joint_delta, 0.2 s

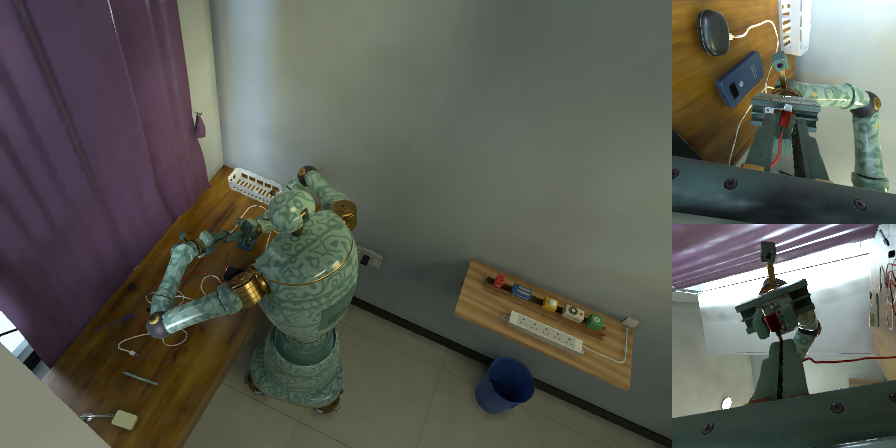R joints 89 22 -128 98 -97 -71 112, 407 72 421, -3 93 36, 0 36 -93, 2. L joints 58 62 -59 123 126 -46 42, 432 95 433, 8 -91 -41, -13 -42 90, 19. Torso joints 248. Base. Camera -570 743 2120, 35 -50 -80, -71 -69 12

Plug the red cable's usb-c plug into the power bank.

R500500500500500500500498 L496497501498505500493500 B500500500
